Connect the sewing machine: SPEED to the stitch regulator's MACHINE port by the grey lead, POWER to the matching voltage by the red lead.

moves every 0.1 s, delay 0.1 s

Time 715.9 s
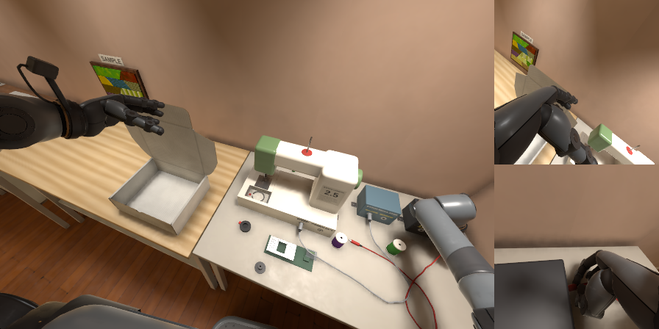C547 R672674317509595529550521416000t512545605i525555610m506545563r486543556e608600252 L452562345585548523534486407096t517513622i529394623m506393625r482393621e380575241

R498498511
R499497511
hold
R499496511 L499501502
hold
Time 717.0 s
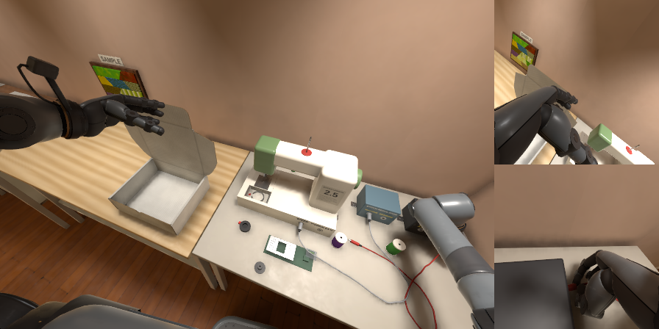C547 R671674318508595529549521416000t512545605i525555611m506545563r486543556e608600252 L452562345585548523534486407096t517513622i529394623m506393625r482393621e380575241

R503495511
R503497511
R502499511
R499500512
R497499513
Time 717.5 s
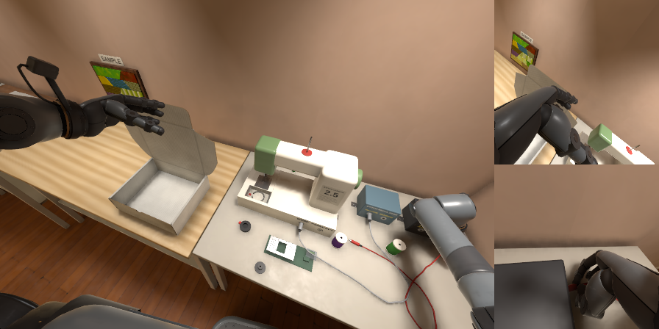C547 R672674317509595529549521416000t512545605i525555610m506545563r486543556e608600253 L452562345585548523534486407096t517513622i529394623m506393625r482393621e380575241

R498498512
R499497512
hold
hold
hold
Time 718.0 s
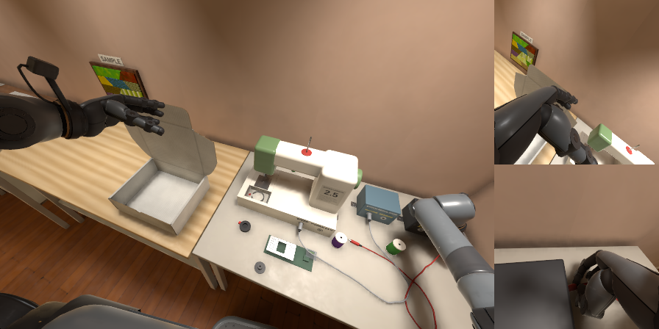C547 R672674317509595529549521416000t512545605i525555611m506545563r486543556e608600252 L452562345585548523534486407096t517513622i529394623m506393625r482393621e380575241

R499497508
R498498505502496500500
R498499502
R497499499501496499500
R498499499 L499501501
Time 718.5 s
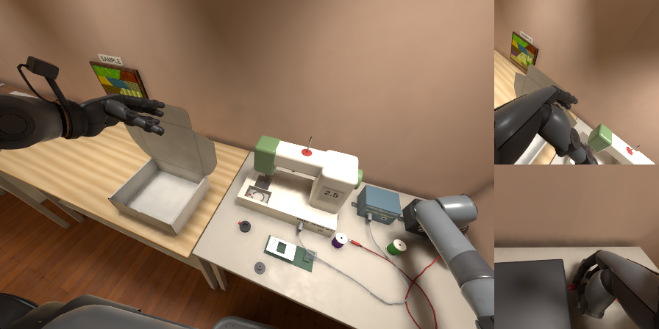C547 R671674316508595530552522417000t513545605i525555611m506545563r486543556e609601247 L452562345585548523534486407096t517513622i529394623m506393625r482393621e379575241

R498499500
R498498500 L499500500
L500500500
R498499500 L500500500
hold
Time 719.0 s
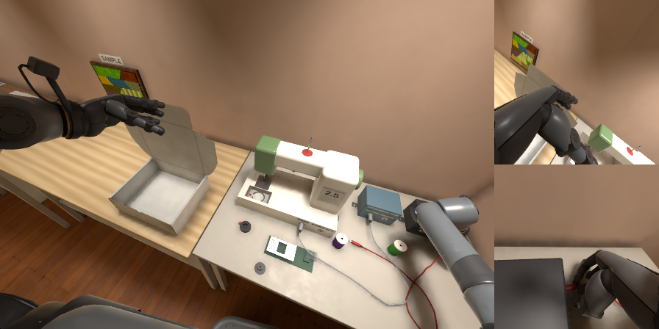C547 R671674315508595530553522418000t513544606i525555611m506545563r486543556e609601246 L452562345585548523534486407096t517513622i529394623m506393625r482393621e379574241

R499499500501497500500t507512492i499482485m500500503r500499502
R499499500501493500500t504496499i500498494m500498507r500498506
R499499500502489499500t503485503i501510498m500500508r500499507e507499484
R499498501503486498500t502483502i501513499m500500506r500500507
R499499500503485499500t503483502i501512501m500500506r500499505 L499500499
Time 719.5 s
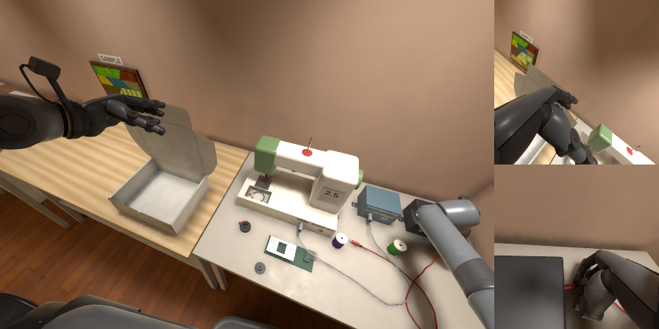C547 R671674316505594533562523425000t515535607i525559608m506544570r487541562e611601241 L452562345585548523534485407096t517513622i529394623m506393625r482393621e380574241

R500500499503486499500t502492500i500505500
R501496498502492499500t502499500 L500500500
R501491496t500502500i500499500r500500501
R501482491
R499475486500499500500
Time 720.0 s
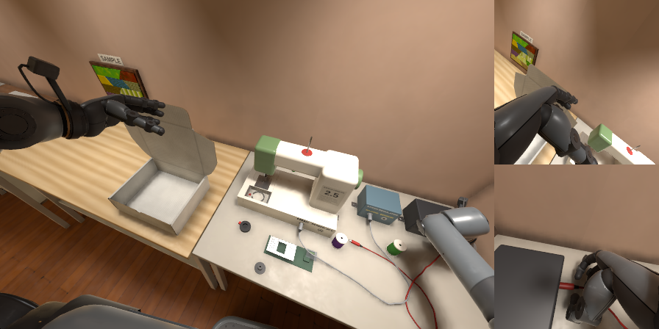C547 R671671315501593537574524437013t517525608i526567609m506543575r487540567e614600232 L452562345585548523534485407096t517513622i529394623m506393625r482393621e380575241

R491474484500494499500
R484477484500489499500
R483484488499488499500
R486490494499490499500e505491481
R492496498
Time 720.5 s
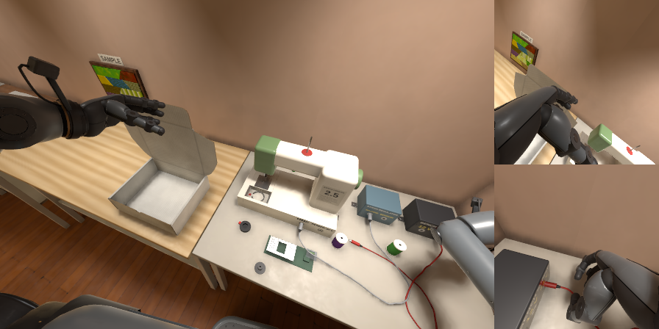C547 R665659307497593536583522448013t517526608i526566609m506543575r487540567e617596218 L452562345585548523534486407096t517513622i529394623m506393625r482393621e380575241

R497499500500498500500 L500500501
hold
hold
hold
R493499500500495499500
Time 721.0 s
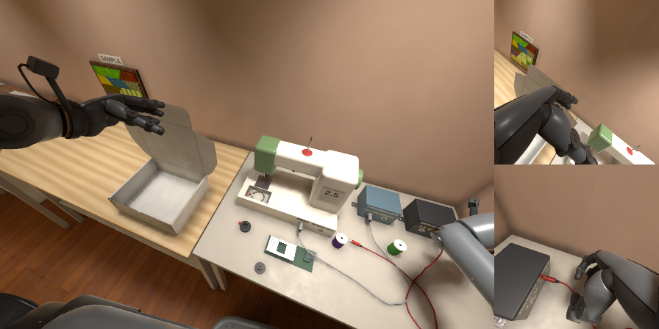C547 R664659307496593536584522451013t517526608i526566609m506543575r487540567e617595216 L452562345585548523534486407096t517513622i529394623m506393625r482393621e380575241

R485498501500489498500
R475497502501483498500
R469496503501478497500
R466497503501475496500
R465497504501475496500e503488483
